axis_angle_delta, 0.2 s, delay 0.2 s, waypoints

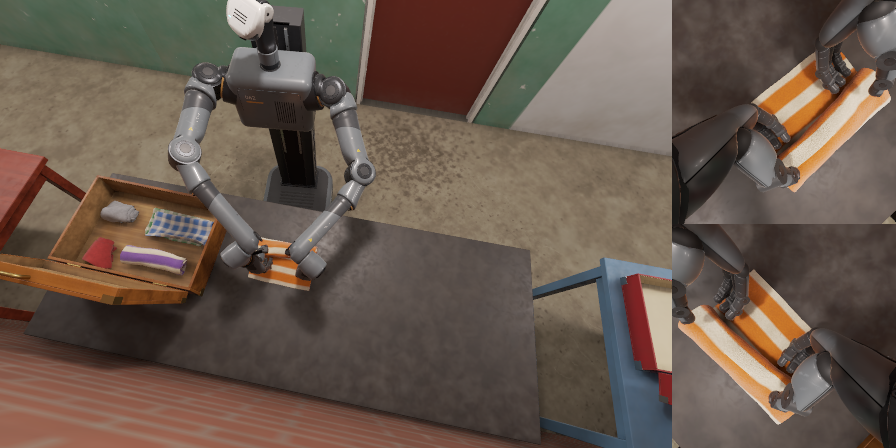R 577 4 818, -74 11 -67, 67 17 -72, 40, tips 17 19 123, 26 75 125, 6 75 124, -15 75 121. L 583 155 818, -75 -2 -67, -65 25 72, 40, tips 17 -18 123, 26 -75 125, 6 -75 125, -15 -74 121. Base. Camera 928 272 1999, -39 -1 -92, -8 100 3

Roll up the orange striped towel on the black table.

right position: 0.2 0.0 1.6; rotation: -0.20 -0.96 0.17 10.7; thumb: 0.0 0.0 0.0; index: 0.0 0.0 0.0; middle: 0.0 0.1 0.0; ring: 0.0 0.1 0.0
left position: 0.3 0.0 1.7; rotation: 0.03 -0.97 -0.23 10.6; gripper: 4.0; thumb: 0.0 0.0 0.0; index: 0.0 -0.1 0.0; middle: 0.0 0.0 -0.1; ring: 0.0 0.0 0.0
base: 0.0 0.0 0.0
